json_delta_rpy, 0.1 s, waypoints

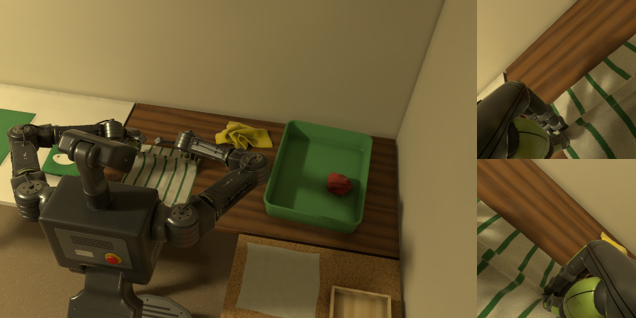R 546 -96 835, 1 1 -100, 100 7 1, 0, tips 14 36 125, 21 50 126, 4 52 126, -12 47 122, -28 49 110. L 544 119 834, 0 0 -100, -100 9 0, 0, tips 16 -39 125, 22 -52 126, 4 -51 126, -13 -47 121, -28 -49 109. Base. Camera -746 -498 2248, 68 11 -72, 18 -98 2

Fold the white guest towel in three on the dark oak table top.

{"right": {"position": {"x": -45.8, "y": 0.9, "z": 49.7}, "rotation": {"roll": -0.2, "pitch": 0.2, "yaw": 0.0}, "thumb": {"thumb_x": 1.1, "thumb_y": 12.5, "thumb_z": -3.8}, "index": {"index_x": -0.7, "index_y": -6.1, "index_z": -1.7}, "middle": {"middle_x": 0.3, "middle_y": -4.1, "middle_z": -1.9}, "ring": {"ring_x": 0.0, "ring_y": -0.1, "ring_z": 0.0}, "little": {"little_x": 0.2, "little_y": 0.7, "little_z": -0.1}}, "left": {"position": {"x": -55.3, "y": -1.1, "z": 49.5}, "rotation": {"roll": 0.0, "pitch": 0.2, "yaw": 0.0}, "thumb": {"thumb_x": 0.3, "thumb_y": -12.0, "thumb_z": -3.7}, "index": {"index_x": -1.6, "index_y": 6.7, "index_z": -2.3}, "middle": {"middle_x": -0.5, "middle_y": 1.9, "middle_z": -1.2}, "ring": {"ring_x": 0.0, "ring_y": -0.8, "ring_z": 0.5}, "little": {"little_x": 0.1, "little_y": -0.9, "little_z": 1.0}}, "base": {"forward": 0.4, "left": -0.1, "turn_left": 0.0}}
